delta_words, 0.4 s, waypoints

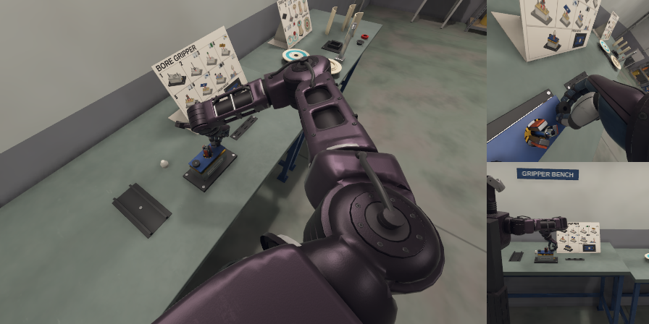R -97 516 437, -3 99 -10, 29 10 95, 20, tips 13 21 104, 20 53 105, 5 54 105, -8 34 48, -18 34 43. Base. Camera 618, 0 83 56, 100 0 0

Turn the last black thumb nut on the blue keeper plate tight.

R left 1 away 1 ccw 11 open 6t500496500i500504500m500504500r500499501l500499501 B500500500
